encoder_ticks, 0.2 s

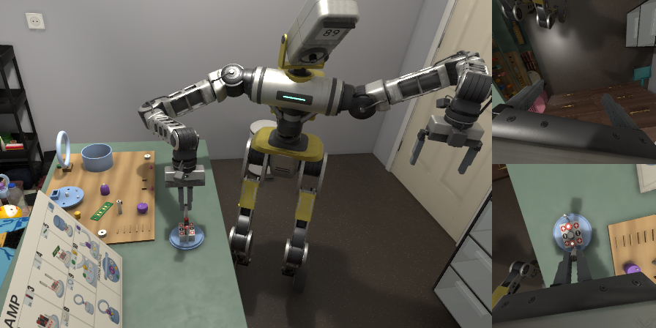R joints 52 54 -51 109 -112 92 -159, 456 -247 95, 19 9 -98, 41 -91 0, 11. L joints -3 123 16 100 124 -95 17, 357 401 333, 0 0 -100, 0 100 0, 110. Torso joints 350. Base. Camera 1208 40 798, -82 -13 -56, -22 97 9
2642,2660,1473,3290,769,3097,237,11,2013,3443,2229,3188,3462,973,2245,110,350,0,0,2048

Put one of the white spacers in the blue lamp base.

2615,2660,1458,3280,745,3061,231,0,2013,3443,2229,3189,3462,973,2245,110,350,0,0,2048
